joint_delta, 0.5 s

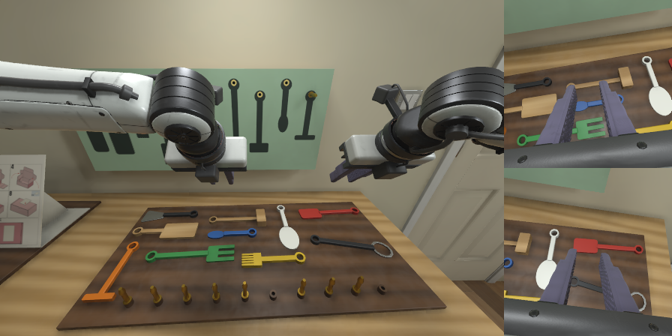R joints 116 57 -90 119 -105 83 -117, 533 -240 276, 67 -1 -74, -1 -100 0, 34. L joints 126 26 -101 111 80 -80 86, 528 70 275, 67 1 -74, 1 -100 0, 34. Torso joints 312. Base. Head -1 27. Camera 162 -1 491, 89 -1 -45, -1 -100 0

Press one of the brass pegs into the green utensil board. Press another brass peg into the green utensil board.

R473518468488658563459500 L423452528459666466485500 B500500500
